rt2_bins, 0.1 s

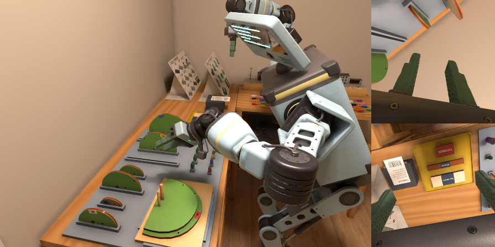R 352 -251 395, 0 0 -100, 0 100 0, 110. L 543 328 176, 85 1 -52, 40 63 66, 36. Base. Camera 288 1016 635, 21 -86 -46, -97 -23 -2

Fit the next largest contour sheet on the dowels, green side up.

0 128 128 128 128 128 128 0 131 110 130 123 135 136 172 128 128 128
